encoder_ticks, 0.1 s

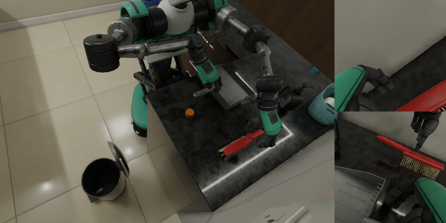R joints 128 44 -99 136 70 -66 104, 413 15 972, -3 36 -93, 100 6 -1, 54, tips 15 12 124, 24 81 126, 6 81 125, -10 40 66, -22 39 59. L joints 106 11 -78 59 59 -78 49, 702 10 979, 0 0 -100, -100 -1 0, 62, tips 15 -9 124, 24 -85 125, 6 -86 125, -10 -40 66, -21 -39 60. Torso joints 172. Camera 735 -469 1573, -39 32 -86, 48 87 11
3502,2548,926,3594,2843,1301,3234,54,15,12,124,24,81,126,6,81,125,-10,40,66,-22,39,59,3255,2168,1157,2723,2717,1163,2607,62,15,-9,124,24,-85,125,6,-86,125,-10,-40,66,-21,-39,60,172

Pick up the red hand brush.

3493,2532,924,3592,2824,1301,3257,54,15,12,124,24,81,126,6,82,125,-10,40,67,-22,39,59,3255,2169,1156,2727,2715,1164,2610,62,15,-8,124,24,-86,125,7,-86,125,-10,-40,65,-21,-39,60,172
